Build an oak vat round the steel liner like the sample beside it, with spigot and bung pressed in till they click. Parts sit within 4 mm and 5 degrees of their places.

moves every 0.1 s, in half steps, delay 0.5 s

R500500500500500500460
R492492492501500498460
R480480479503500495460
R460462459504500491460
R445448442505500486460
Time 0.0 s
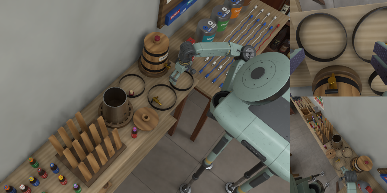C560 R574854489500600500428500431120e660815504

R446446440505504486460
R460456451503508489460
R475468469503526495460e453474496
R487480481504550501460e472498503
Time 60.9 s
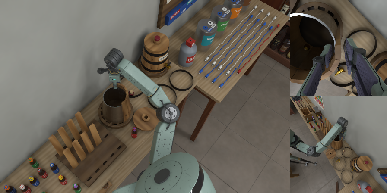C560 R481824455500600508502492600027e545805403

R468510434501602498500
R467514432499608498500
R465514431499610498500
R467514430499610496500
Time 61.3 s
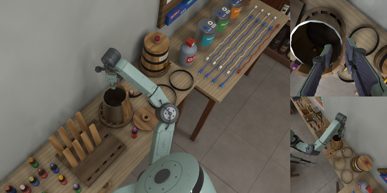C560 R478821450502600508526491596027e544801401

R469510430497610497500e480474487
R466506426497610497500e481484493
R463502419497606497500e481492499
R459498410497600495500e482498503
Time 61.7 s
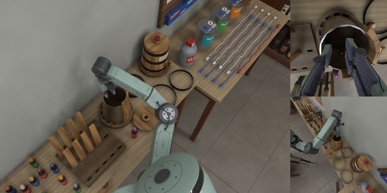C560 R471823436509599505584490553027e542796398

R457494404499584496500e480500503
R456490398501564496500e476500502
R463488409501540498500e475500500
R471490431e478500502
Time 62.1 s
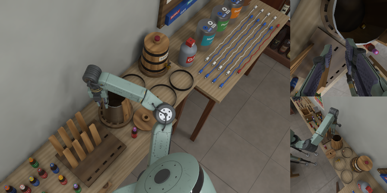C560 R465825422512599496599488489027e539792396

R483496461500504500500e486500502
R493498483e492502502
hold
hold
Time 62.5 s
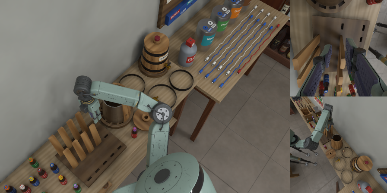C560 R457823402512599491578485440027e535791396

R500500500
R499510498500500500494e500510508
R503526497e504530522
R505538497e507538525
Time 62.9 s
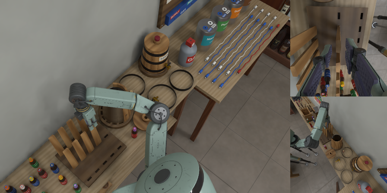C560 R454822395512599491576485436027e532791397

R505542497e511532518
R505534497
hold
hold
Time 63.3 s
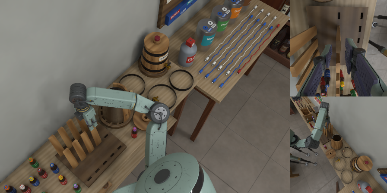C560 R454824395511599491576485436020e532794399

hold
R499500498500500500479
hold
R500500500
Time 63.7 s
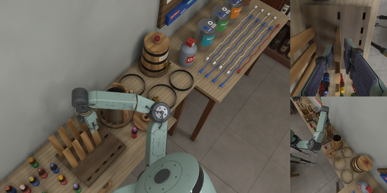C560 R455831394511599491576485437021e533798401

hold
hold
hold
hold
hold
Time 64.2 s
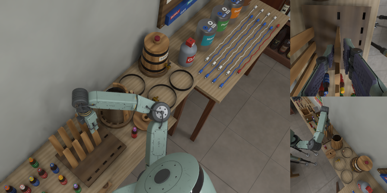C560 R455831394511599491576485436015e534798401

R500494500
R500486500501500502500
R501478498
R503476497
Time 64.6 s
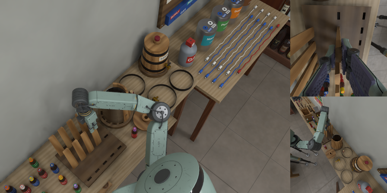C560 R455831394511599490576485436010e534798401

R501482498
R500490500
hold
hold
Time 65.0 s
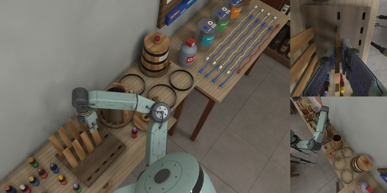C560 R455829394511599490576486436009e534797400

hold
R514494505501488502500
R530488513501472502500
R560488529501454502500e549504497
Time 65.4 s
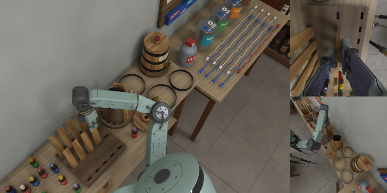C560 R455826394510599491576486436009e534796400

R586490543502440499500e576492482
R606492554500430500500e597486468
R609494559500428500500e597488461
R609494566499424498500e590488457
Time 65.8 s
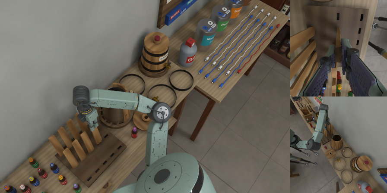C560 R457825394510599492579487441009e534796400

R604492569499418496500e578490458
R598490579499410496500e564494462
R589490590497404497500e548502472
R568492600497400497500e527512491
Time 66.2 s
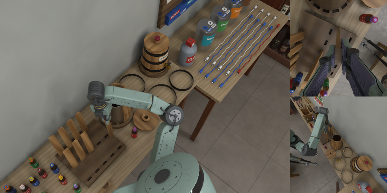C560 R478823405512599497598488486009e554795395

R548492607498398499500e507518511
R521492617498394499500e483524528
R496494623498392501500e458528543
R466498621500398500500
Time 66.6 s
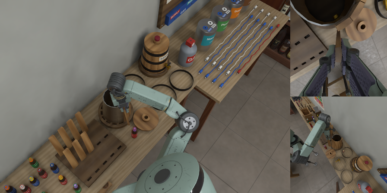C560 R496822419513599503591487538009e565794389

R441500611501410502500
R417504593501420502500
R402508568501432502500
R392512529501448504500
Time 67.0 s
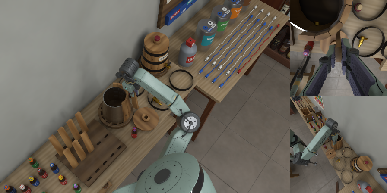C560 R505820442509599508542489590009e568798390

R388514499499460504500
R408514481499476504500
R435510476497488503500
R469506484
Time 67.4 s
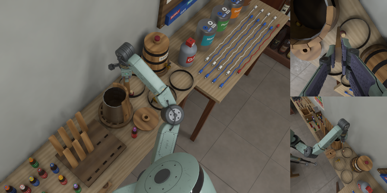C560 R493820462502600509483491598009e551802400

hold
R498500499
hold
hold
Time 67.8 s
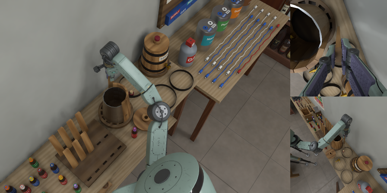C560 R472823462497600508459492591009e534804404

R505500488
R513502478
R517502471501500502500
R515502471
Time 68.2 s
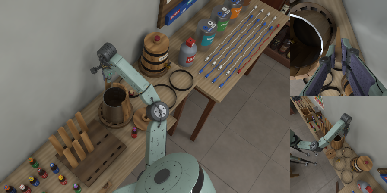C560 R471823461497600507459492591009e533804404

R509506481
R502510493
R500516500
R498518501
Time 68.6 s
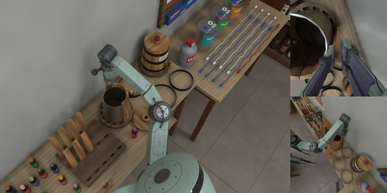C560 R473824457496600508459491591009e539805404

R500518500
R499516498
hold
hold
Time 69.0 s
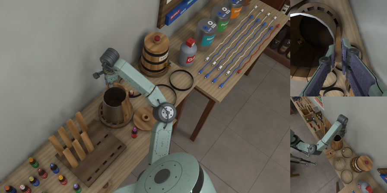C560 R474825455496600508459491591009e542805404

hold
R498500501500500500517
hold
hold
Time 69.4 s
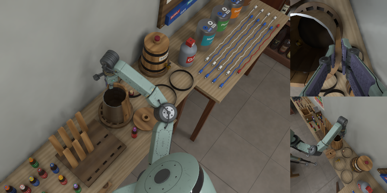C560 R474829455496600508459491591009e543807404

hold
hold
hold
R502492499
R501474498
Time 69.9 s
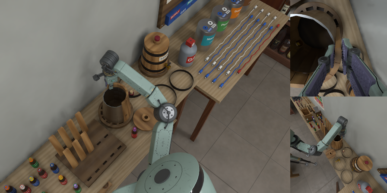C560 R473829455496600508459491591019e543807404

R500460494
R496460486500502500500
R492472479500514500500
R488486470502534499500
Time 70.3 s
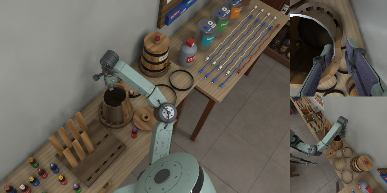C560 R474829455496600508459491591027e543807404

R482498457502560499500
R474506443502586499500
R470510434500602500500
R467512432500610500500
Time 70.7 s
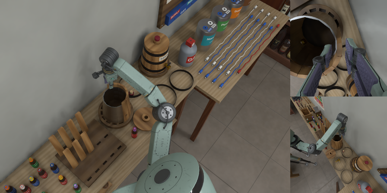C560 R473821452496600508463491592027e541803403

R470512434500612500500
R472512433501610498500
R472510433499610498500e476476488
R469508432499610498500e472488497
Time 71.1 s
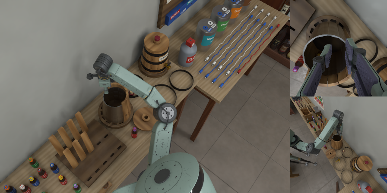C560 R469821443501599510507490599027e542800401

R469506430499612498500e471498502
R469504425499612496500e472500503
R467500418497608497500e474500503
R460494405498602499500e473500501
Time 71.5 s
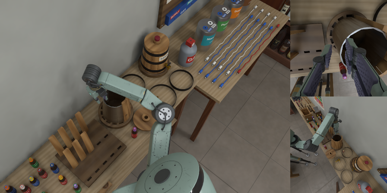C560 R462824427510599506581488557027e537792397

R457492394499590498500e471500500
R456490390499568498500e466498499
R462490405499542498500e467498501
R472492427499522498500e471500500
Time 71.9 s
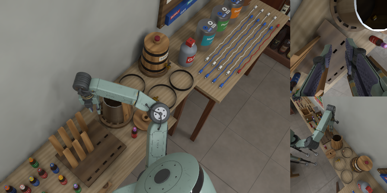C560 R456825414513599498599486493027e533792397

R482494455e479502499
R493498481
hold
hold
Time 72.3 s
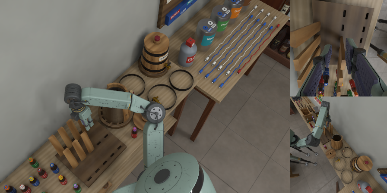C560 R447823390512599491578485439027e525791397

hold
R501518498501500502494
R503534497
R505542497
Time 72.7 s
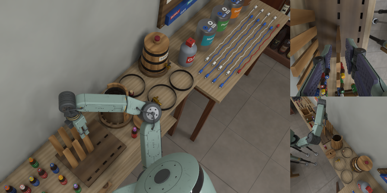C560 R445822384512599490575485436027e522791397

R505538497
R503524497
hold
hold
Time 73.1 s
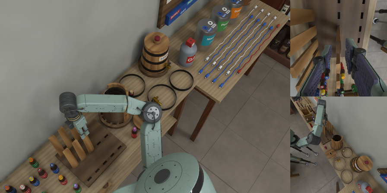C560 R445824384511599490575485436025e523791397

R500500500500500500479
hold
hold
hold
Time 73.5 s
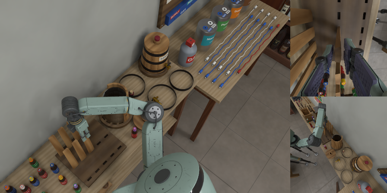C560 R446831383511599491575485436021e526794399

hold
hold
hold
hold
R500498500
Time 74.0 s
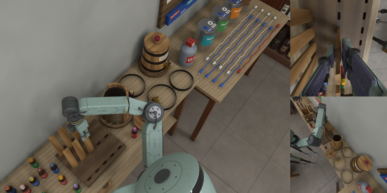C560 R446831383511599491575485436010e526794399

R501490498
R501480498501500502500
R503476497
R502478499
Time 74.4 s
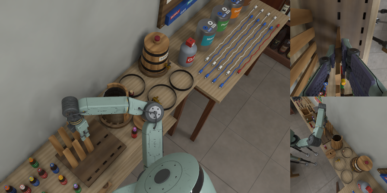C560 R446831383511599491575485436010e526794399

R502486499
hold
hold
hold
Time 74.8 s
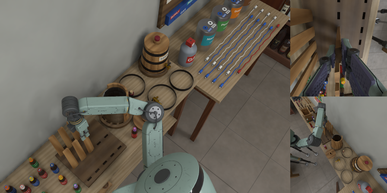C560 R446829383510599491576486436009e526793398

R500494506501486502500
R502488514502468501500
R506486531502440501500
R511488549502414501500e492524517
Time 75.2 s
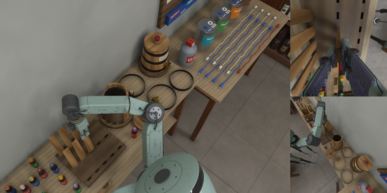C560 R446826383510599491576486436009e526792397

R513490565501396502500e505512509
R515492572502388501500e516498500
R515492572502386501500e522498498
R515494572502384501500e524506504
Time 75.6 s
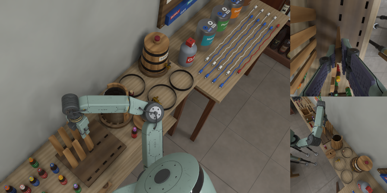C560 R447824386511599494588488454009e525794399

R515494572502384501500e525514508
R515494571502384501500e524520512
R515494571501384502500e520524513
R513494571500386500500e518528514
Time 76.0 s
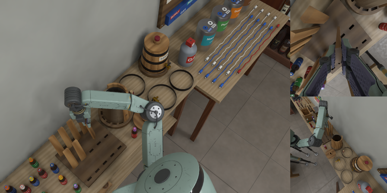C560 R450822400510599503595489528009e527795400

R516494574502386499500e514530515
R517494576502386499500e510526514
R519498584501384498500e507524511
R520500588501392498500e500514506
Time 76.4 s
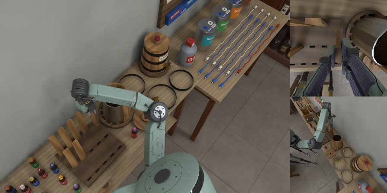C560 R452821413504599510554490584009e531798401

R523508599499408498500e498498499
R526514605499430498500
R524514587501460498500
R514514558
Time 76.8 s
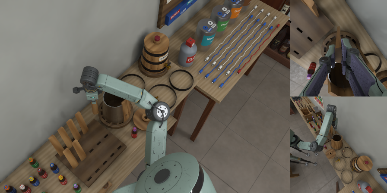C560 R456820431495599509466490594009e534805405

R505506528502496499500
R503502510
hold
hold
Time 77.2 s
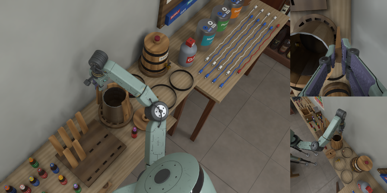C560 R461822449493600505426492567009e532805405

R509500489
R520500482
R527500478502502499500
R526502481
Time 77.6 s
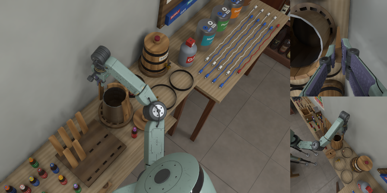C560 R462823455493600505424491564009e530806406

R515508488
R507512496
R499516498
R499518498
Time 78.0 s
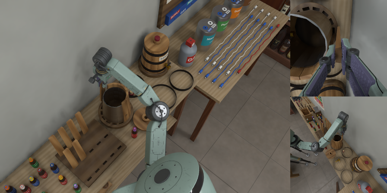C560 R465824453493600506424491564009e534807405

R500518500
R500516500
hold
hold
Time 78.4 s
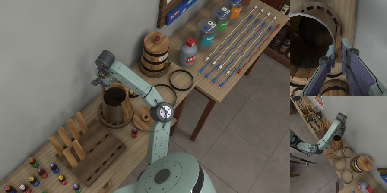C560 R468825450494600506424491565009e539808405

hold
R498500501500500500517
hold
R500500500
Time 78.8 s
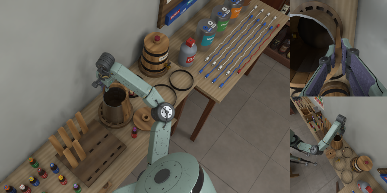C560 R468829450494600506424491565009e540810406

hold
hold
hold
R500498500
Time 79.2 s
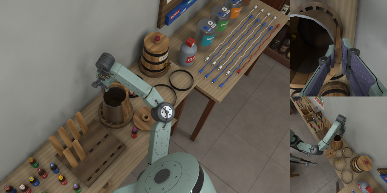C560 R467829450494600506424491565013e540810406

R502482499
R501464496
R497458488
R495464481500506500500
R491480473500526500500
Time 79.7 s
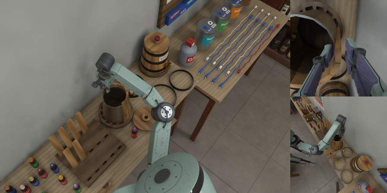C560 R467829450494600506424491565027e541810406

R484492465500550500500
R478500450500578500500
R473506437502598499500
R471508431502610499500
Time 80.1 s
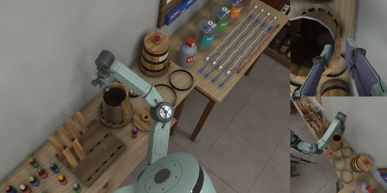C560 R467821448494600506425491566027e538806404

R470510434502612501500
R471510438501612502500
R473510437500612500500
R473510437502612499500e471468483
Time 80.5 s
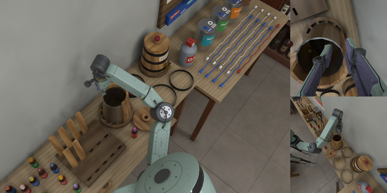C560 R464821440497600509457491590027e539803403

R472508435501614498500e467484492
R472506435499614498500e463496500
R470506434499612498500e463500502
R469502430501610498500e465502501
